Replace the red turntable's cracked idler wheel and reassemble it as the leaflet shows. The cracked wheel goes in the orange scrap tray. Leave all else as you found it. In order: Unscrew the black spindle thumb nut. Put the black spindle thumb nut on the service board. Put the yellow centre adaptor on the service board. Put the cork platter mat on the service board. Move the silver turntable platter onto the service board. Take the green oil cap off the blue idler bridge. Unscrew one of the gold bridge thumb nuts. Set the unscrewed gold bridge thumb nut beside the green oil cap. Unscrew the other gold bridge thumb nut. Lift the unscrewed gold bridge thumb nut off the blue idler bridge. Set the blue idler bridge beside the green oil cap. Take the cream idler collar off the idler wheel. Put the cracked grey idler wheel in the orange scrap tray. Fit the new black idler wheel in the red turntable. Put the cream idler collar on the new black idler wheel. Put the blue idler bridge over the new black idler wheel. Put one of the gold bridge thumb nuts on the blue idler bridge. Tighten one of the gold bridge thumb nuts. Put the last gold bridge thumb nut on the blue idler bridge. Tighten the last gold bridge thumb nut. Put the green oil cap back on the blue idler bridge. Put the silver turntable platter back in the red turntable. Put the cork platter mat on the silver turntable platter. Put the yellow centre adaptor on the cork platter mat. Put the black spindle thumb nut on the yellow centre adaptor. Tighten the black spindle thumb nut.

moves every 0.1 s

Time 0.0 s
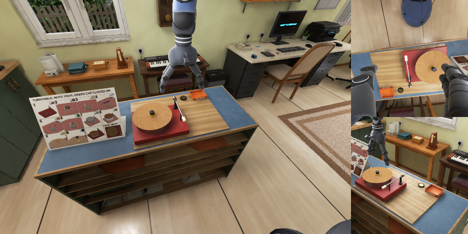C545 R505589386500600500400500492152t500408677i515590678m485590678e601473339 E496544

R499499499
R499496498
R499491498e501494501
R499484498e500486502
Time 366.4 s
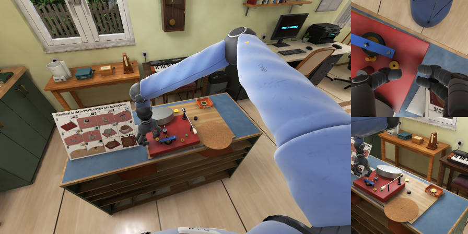C547 R459685374500600500418500442031t500472659i515526660m485526660e555548377 E493546

R501492500500474500500e497485499
R502488501500464499500e497477499
R503487500500458499500e497476498
R503488501500455500500e496477497
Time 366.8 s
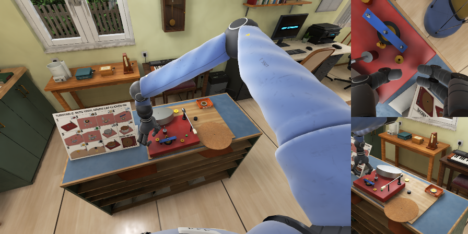C547 R460683375500600500447500415031t500472659i515526660m485526660e554541376 E493546

R504491501499454500500e497478497
R502492501499455500500e495480497
R501496500500455500500e492483497
R501498500500454500500e492485497
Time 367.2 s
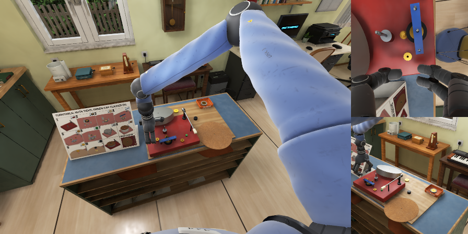C547 R462679376500600500519500402031t500472659i515526660m485526660e551530375 E493546

R501497500500454500500
R501498499500455500500e490483496
R501498499500455500500
R502498500500454500500
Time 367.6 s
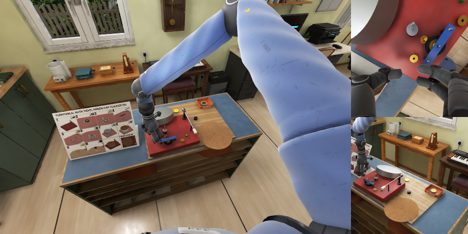C547 R462678376500600500576500435031t500472659i515526660m485526660e547523373 E493546

R502498501500454500500e488484495
R501498500500455500500
R501498499500455500500
R502499500500455500500e487485494
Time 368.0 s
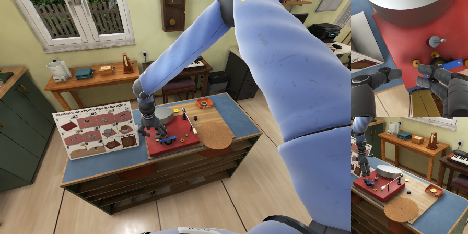C547 R464678376500600500599500488031t500472659i515526660m485526660e542515371 E493546

R502499500500455500500
R501498500500455500500
R501499500500454500500e484486493
R502499500500455500500
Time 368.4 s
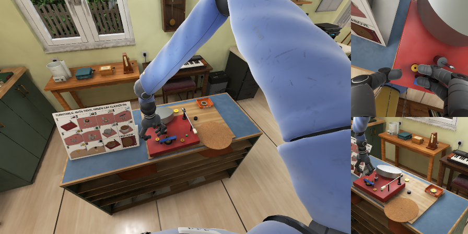C547 R465678377500600500581500559031t500472659i515526660m485526660e535508368 E493546

R503500500500454500500
R505502501500455500500e484489493
R508504502500456500500e486493494
R508504502500461500500e505506503
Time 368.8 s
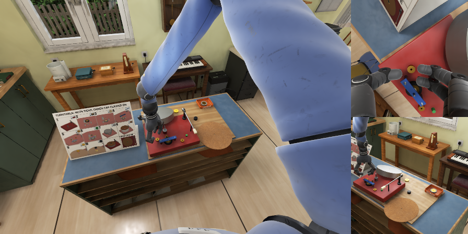C547 R467680378500600500527500596031t500472659i515526660m485526660e529502365 E493546

R507504501500469500500e522519511
R504502501500482500500e521519511
hold
hold
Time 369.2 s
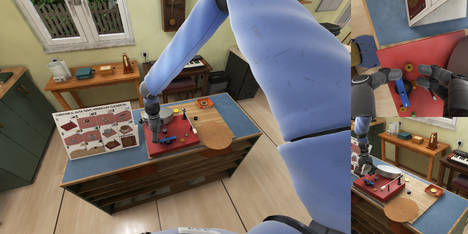C547 R469681378499600499498501600031t500472659i515526660m485526660e535507367 E493546

R498499498
hold
hold
hold
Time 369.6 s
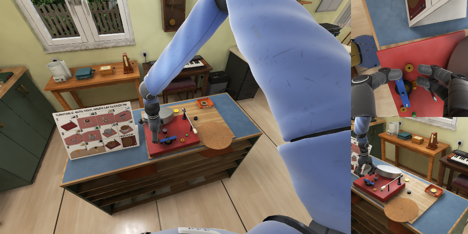C547 R469681378500600500498500600031t500472659i515526660m485526660e536507368 E493546

R501499499
hold
hold
hold
R499503499
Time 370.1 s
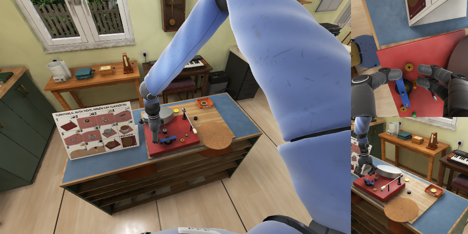C547 R469681378500600500498500600031t500472659i515526660m485526660e536507368 E493546

R499508498
R500513498
R500515498
R499516498e502522509
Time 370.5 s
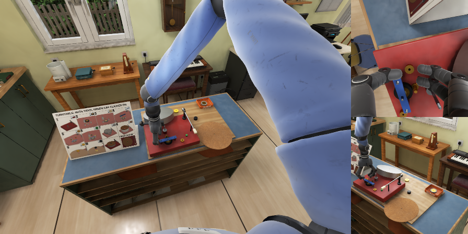C547 R470686378500600499498501600031t500472659i515526660m485526660e535511369 E493546

R499514499e510526511
R500509499e509521508
R500506498e502512503
R498501499501499500500e499505501
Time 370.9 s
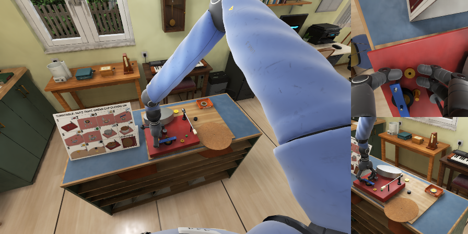C547 R469693378500600499498501600031t500472659i515526660m485526660e537519371 E493546

hold
hold
hold
Rt500504500i500496500m500496500
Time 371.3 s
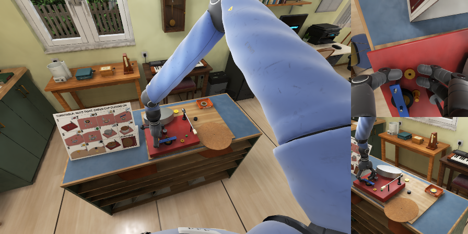C547 R469693378500600500497500600031t500473659i515526660m485526660e537520372 E493546

hold
Rt500504500i500496500m500495500
Rt500503500i500496500m500495500
Rt500503500i500496500m500496500
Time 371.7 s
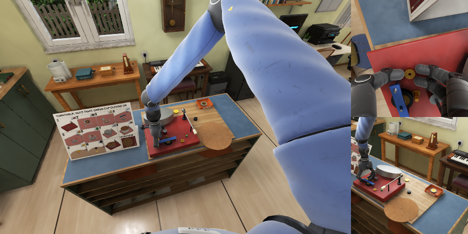C547 R469693378500600500497500600022t500477659i515522660m485521660e537520372 E493546

Rt500503500i500496500m500495500
Rt500503500i500496500m500496500
Rt500504500i500496500m500496500
Rt500499500i500500501m500501500
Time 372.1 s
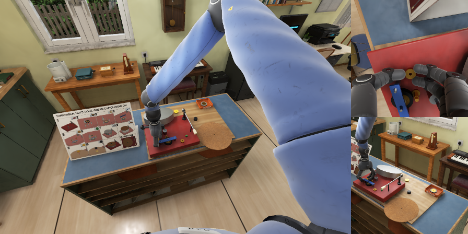C547 R469693378500600500497500600015t500480659i515518660m485517660e537520372 E493546

Rt500501498i500499499m500499499
Rt500502497i500498498m500498498
R499500498t500504498i500497498m500497499
hold
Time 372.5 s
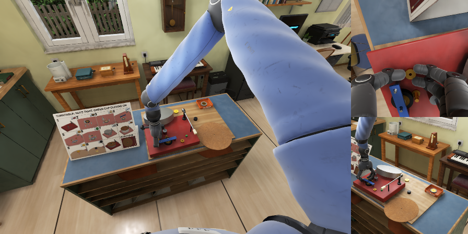C547 R469693378500600500497500600014t500480657i515518659m485516659e537520372 E493546

R500500499t500504499i500496499m500497499
Rm500497499
hold
Rm500497499
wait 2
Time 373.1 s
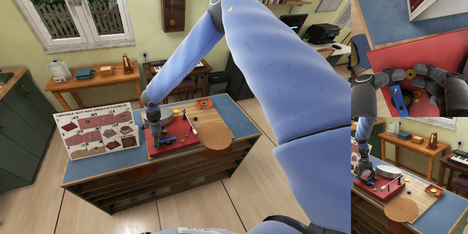C547 R469693378500600500497500600013t500480658i515517659m485515659e537520372 E493546

R499496499
R499491499
R499482499
R501475497
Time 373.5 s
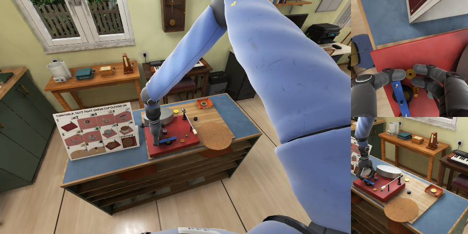C547 R469688378500600500497500600014t500480658i515517660m485515659e538517371 E493546

R508474493
R517477489
R525487485
R526497485e525501502
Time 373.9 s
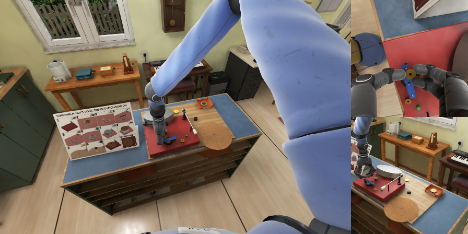C547 R478681374499600501497499600014t500480658i515517660m485515659e545509370 E493546

R517502489e520508504
Re509507503
hold
hold
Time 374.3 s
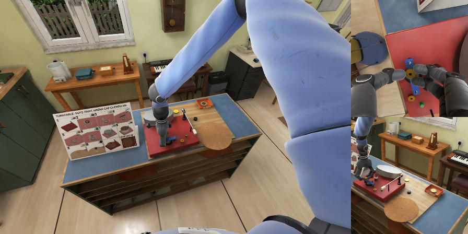C547 R480682372500600500497500600014t500480658i515517660m485515659e550511370 E493546

R499498498
hold
hold
R500498499
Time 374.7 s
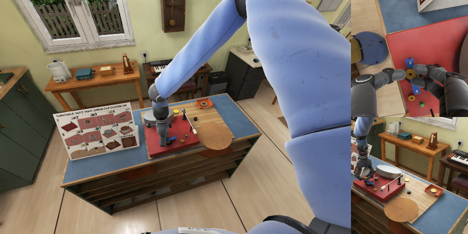C547 R480681372500600500497500600014t500480658i515517660m485515659e550510370 E493546

hold
hold
hold
R494499498
R489500497
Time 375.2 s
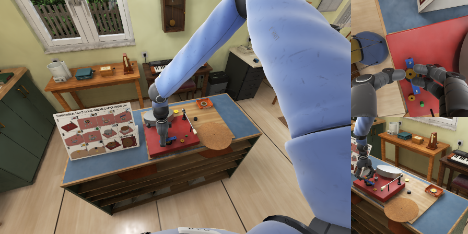C547 R480681372500600500497500600014t500480658i515517660m485515659e550510370 E493546

R488502497t500504499i500495498
R490503498
R494502499
R498500499
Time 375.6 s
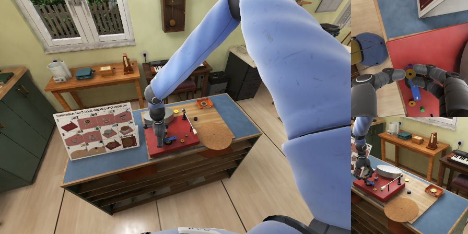C547 R476683371500600500497500600013t500480659i515517660m485515659e547512370 E493546

hold
hold
hold
hold
R498499499
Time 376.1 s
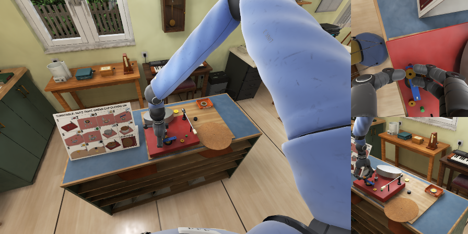C547 R476683371500600500497500600013t500480659i515517660m485515659e547512371 E493546

R498500499
hold
R499499499
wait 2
R499499499
R499500499
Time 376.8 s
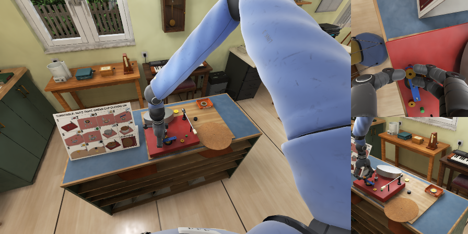C547 R476683371500600500497500600013t500480659i515517660m485515659e546512371 E493546

R499501499
R499502499
R499502499
R499503499
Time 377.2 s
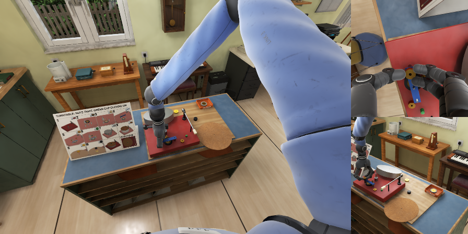C547 R476684371500600500497500600013t500480658i515517660m485515659e546513371 E493546

hold
R499498499
Ri500496498m500498500
hold
